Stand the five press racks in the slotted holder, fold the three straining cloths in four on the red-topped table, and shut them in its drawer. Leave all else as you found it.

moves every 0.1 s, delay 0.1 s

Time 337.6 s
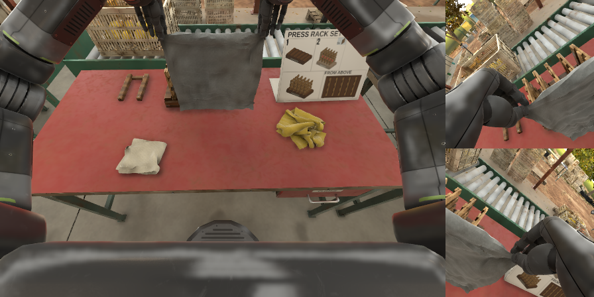C558 R528561389500599514499486599000t516545624i522554627m502547625r488547622l473549609e585547312 L454561388500599514501514401000t516458624i522446626m504452624r487453622l473451609e401550308 E500557

hold
hold
hold
hold
hold
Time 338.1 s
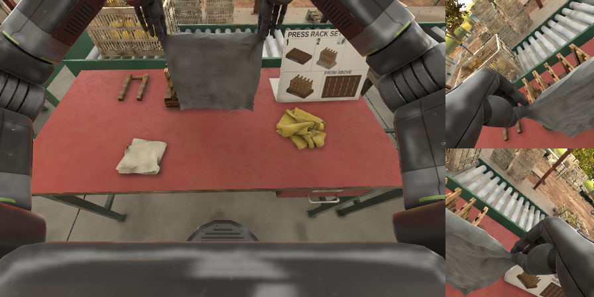C558 R528561389500599514499486599000t516545624i522554627m502547625r488547622l473549609e585547312 L454561388500599514501514401000t516458624i522446626m504452624r487453622l473451609e401550308 E500557

hold
hold
hold
hold
hold
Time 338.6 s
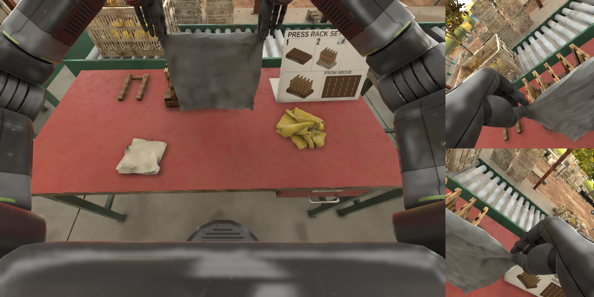C558 R528561389500599514499486599000t516545624i522554627m502547625r488547622l473549609e585547312 L454561388500599514501514401000t516458624i522446626m504452624r487453622l473451609e401550308 E500557

hold
hold
hold
hold
hold
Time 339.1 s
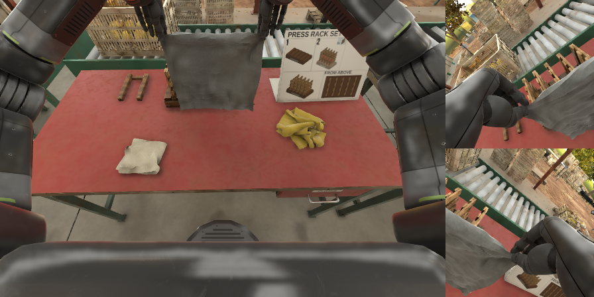C558 R528561389500599514499486599000t516545624i522554627m502547625r488547622l473549609e585547312 L454561388500599514501514401000t516458624i522446626m504452624r487453622l473451609e401550308 E500557

hold
hold
hold
hold
hold
